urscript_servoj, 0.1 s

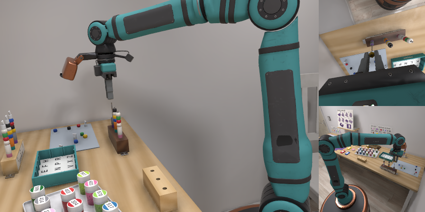R joints 63 1 98 0 81 -44, 337 -541 170, 0 0 -100, 32 95 -1, 16. Base. Camera 796 363 379, -58 -77 -25, -79 62 -6
servoj([1.0974, 0.0169, 1.7055, -0.0030, 1.4135, -0.7710])
rq_move(218)
set_base([0.000, 0.000, 0.0000])

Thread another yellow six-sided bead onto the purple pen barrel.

servoj([1.0992, 0.0128, 1.7211, -0.0044, 1.4054, -0.7708])
rq_move(255)
